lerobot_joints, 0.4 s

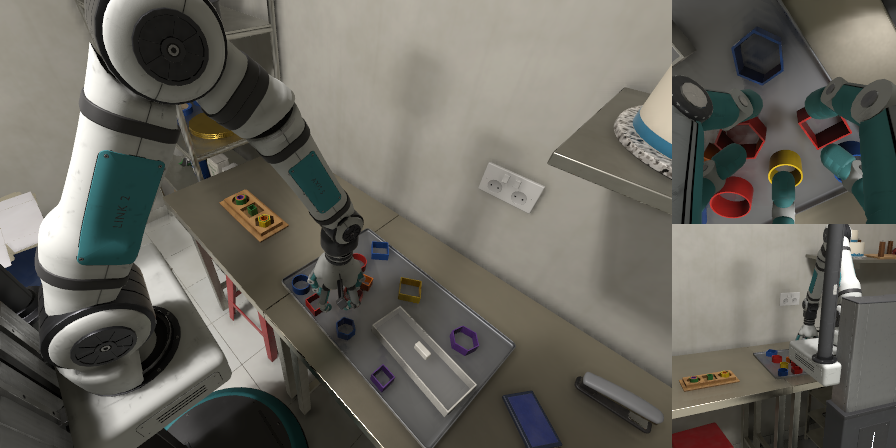R joints 7 24 129 1 27 -97, 454 -43 917, 0 1 -100, 1 100 1, 57, tips 0 -37 146, 34 -11 146, 21 29 147, -22 29 146, -35 -12 147. Torso joints 737. Base. Camera 140 -377 1595, 49 54 -69, 76 -65 3
{"j1.pos": 6.8, "j2.pos": 23.6, "j3.pos": 129.4, "j4.pos": 1.4, "j5.pos": 26.8, "j6.pos": -97.2, "grip.pos": 36, "thumb_x.pos": 0.0, "thumb_y.pos": -36.6, "thumb_z.pos": 146.4, "index_x.pos": 34.4, "index_y.pos": -11.1, "index_z.pos": 146.3, "middle_x.pos": 21.1, "middle_y.pos": 29.1, "middle_z.pos": 146.8, "ring_x.pos": -21.8, "ring_y.pos": 29.2, "ring_z.pos": 146.4, "little_x.pos": -34.7, "little_y.pos": -11.6, "little_z.pos": 146.7, "t1.pos": 736.9, "forward.pos": 0.0, "left.pos": 0.0, "turn_left.pos": 0.0}

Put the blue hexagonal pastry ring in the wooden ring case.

{"j1.pos": 12.4, "j2.pos": 31.9, "j3.pos": 127.8, "j4.pos": 0.4, "j5.pos": 20.1, "j6.pos": -101.9, "grip.pos": 36, "thumb_x.pos": 0.0, "thumb_y.pos": -37.5, "thumb_z.pos": 146.7, "index_x.pos": 33.9, "index_y.pos": -11.3, "index_z.pos": 146.8, "middle_x.pos": 21.0, "middle_y.pos": 29.1, "middle_z.pos": 146.8, "ring_x.pos": -21.6, "ring_y.pos": 28.8, "ring_z.pos": 146.4, "little_x.pos": -34.1, "little_y.pos": -11.0, "little_z.pos": 147.0, "t1.pos": 736.9, "forward.pos": 0.0, "left.pos": 0.0, "turn_left.pos": 0.0}
